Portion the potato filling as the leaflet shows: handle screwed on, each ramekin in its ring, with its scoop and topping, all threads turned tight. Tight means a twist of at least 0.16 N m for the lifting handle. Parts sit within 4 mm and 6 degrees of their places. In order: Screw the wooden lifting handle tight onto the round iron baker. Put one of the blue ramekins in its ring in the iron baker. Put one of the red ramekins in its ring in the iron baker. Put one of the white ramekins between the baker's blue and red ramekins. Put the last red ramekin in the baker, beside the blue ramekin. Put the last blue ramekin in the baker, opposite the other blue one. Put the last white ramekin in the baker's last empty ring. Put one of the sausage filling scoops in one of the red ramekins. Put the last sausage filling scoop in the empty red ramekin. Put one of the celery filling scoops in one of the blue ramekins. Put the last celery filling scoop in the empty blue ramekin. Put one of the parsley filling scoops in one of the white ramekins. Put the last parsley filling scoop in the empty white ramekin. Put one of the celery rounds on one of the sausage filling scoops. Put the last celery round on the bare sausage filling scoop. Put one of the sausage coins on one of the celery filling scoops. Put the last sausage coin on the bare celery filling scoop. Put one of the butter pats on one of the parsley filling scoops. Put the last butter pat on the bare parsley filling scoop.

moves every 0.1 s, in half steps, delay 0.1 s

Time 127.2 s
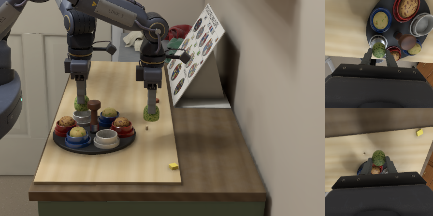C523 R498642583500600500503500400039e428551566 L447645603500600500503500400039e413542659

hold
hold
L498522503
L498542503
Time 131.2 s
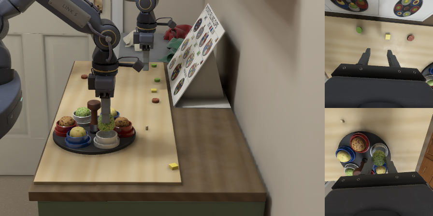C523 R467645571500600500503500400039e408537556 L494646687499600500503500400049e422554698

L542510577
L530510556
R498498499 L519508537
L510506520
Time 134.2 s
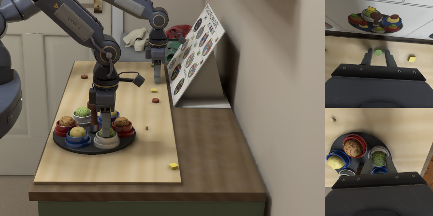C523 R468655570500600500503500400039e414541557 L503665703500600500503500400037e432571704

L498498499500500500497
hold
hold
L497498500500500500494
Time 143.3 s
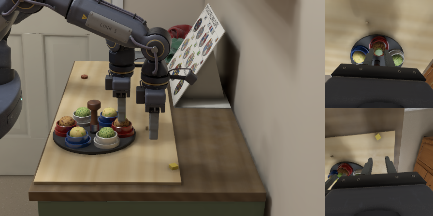C523 R499642543500600500503500400037e427554549 L477651588500600500503500400031e427565642

L499466504e500494510
L501450521
R497498500498500499497 L506448552
R498498516 L509456580
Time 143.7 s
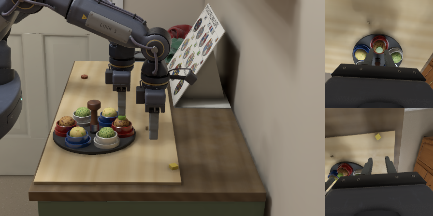C523 R499642543500600500503500400037e426554549 L477646589500600500503500400031e427562644

R499498544501500498500 L511468597
R500498573501500498500 L513478608
R501498594500500497500 L515486609
R501500607498500496500 L516490611
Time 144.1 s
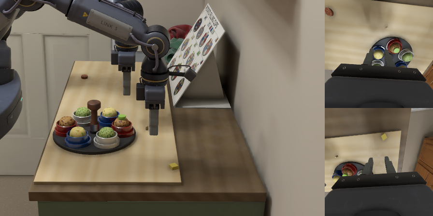C523 R499642551500600501503501400034e426553552 L480639608500600500503500400031e425554658

R499500610501500496500 L515492609
R501500611501500496500 L513494611
R501502611 L513498611
R502502612500500497500 L514500614
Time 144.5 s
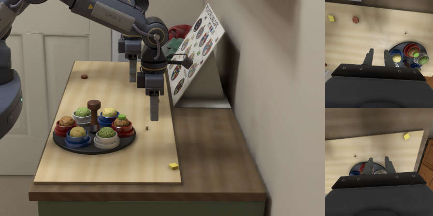C523 R500642574503600500503500400034e427551562 L483637631500600500503500400031e423549672

R502502610501500496500 L515502609
R499502610501500496500 L515502609
R500502606 L514502607
R502502610501500496500 L515504612e496510555
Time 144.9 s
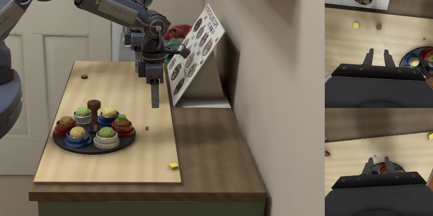C523 R501643597505600500503500400034e429552574 L487638655500600500503500400031e421548684

R502504610 L515506609
R500504608501498496500 L514506607
R500506608 L514506607
R500506606501500496500 L514508607
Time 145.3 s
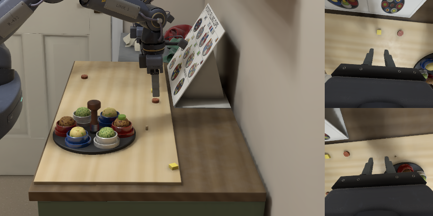C523 R501644621508600500503500400034e431557588 L490639678500600500503500400031e420550695

R500508608 L514510607
R500510598501500496500 L513510605
R500512586 L513510608
R500510563 L514512607
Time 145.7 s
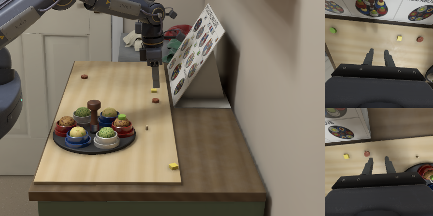C523 R502646643510599500503500400034e432565602 L494641701500600500503500400031e420555703

R500510540501500498500 L514512604
R499508522 L514514604
R498506509500500497500 L514514604
R500502503 L513516598
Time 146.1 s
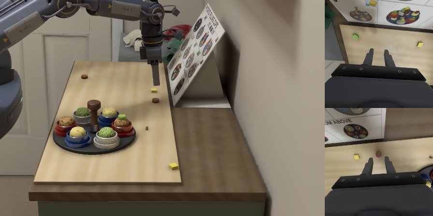C523 R502649654511599500503500400034e433572609 L497644725500600500503500400031e423563711

L511516584
L507514563
L504512541
L501508521
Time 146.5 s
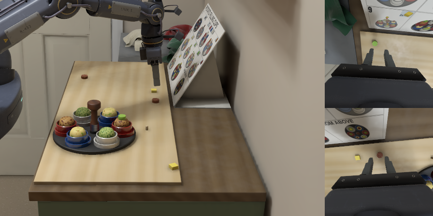C523 R502649655512599500503500400034e433572610 L500648743500600500503500400031e427575717

R497498498 L501504508
L499500502
hold
hold
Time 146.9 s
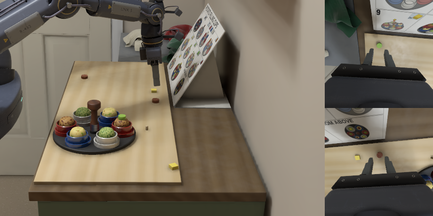C523 R502649654512599500503500400034e433572610 L500650747500600500503500400031e428579717

L498498499
hold
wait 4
R496498495 L495498494
R496500492 L496498492
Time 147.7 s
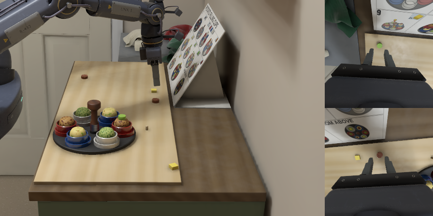C523 R502649654512599500503500400034e433572610 L501650747500600500503500400031e428579717

hold
R498498496
hold
L497498498
R497518498 L495516496
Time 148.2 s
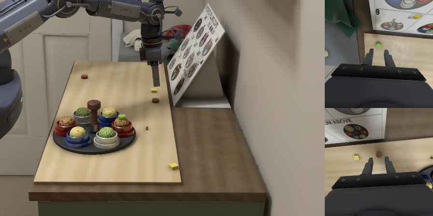C523 R502650654512599500503500400034e433571609 L500650746500600500503500400031e428578717

R495540496 L495540496
R495552496 L495552496
R497550498 L497550498
R497540498 L497540498
